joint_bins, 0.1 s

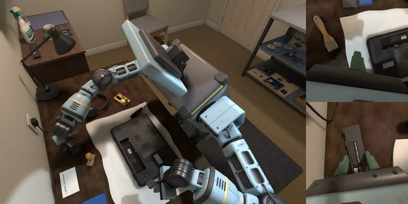R joints 129 7 -120 45 -88 84 115, 697 -214 29, 8 -42 -90, -97 -22 1, 49. L joints 96 77 -52 136 -97 82 29, 432 296 122, 32 -18 -93, -47 -88 1, 0. Torso joints 299. Base. Camera 568 458 923, -36 -55 -75, -85 53 2

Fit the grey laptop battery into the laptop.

130 129 128 131 128 129 127 83 128 128 128 128 128 128 128 0 128 128 128 128
